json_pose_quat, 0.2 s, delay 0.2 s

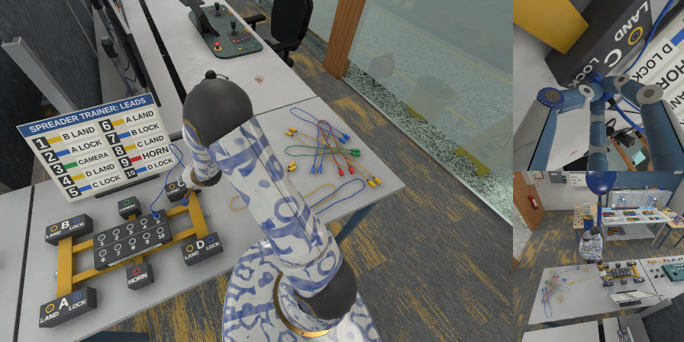R 527 261 874, 54 33 -77, 67 39 63, 2, tips 0 -3 143, 12 5 146, -11 5 146. Base. Camera 9 133 1584, 57 -13 -81, -23 -97 0
{"arm": {"position": [0.527, 0.261, 0.874], "rotation": [0.163, 0.466, 0.819, 0.294], "gripper": 0.002, "thumb": [0.000, -0.003, 0.143], "index": [0.012, 0.005, 0.146], "middle": [-0.011, 0.005, 0.146]}, "base": [0.000, 0.000, 0.000]}

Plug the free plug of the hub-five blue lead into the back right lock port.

{"arm": {"position": [0.528, 0.262, 0.864], "rotation": [0.161, 0.467, 0.820, 0.291], "gripper": 0.009, "thumb": [0.000, 0.008, 0.136], "index": [-0.012, -0.008, 0.130], "middle": [0.013, -0.008, 0.129]}}
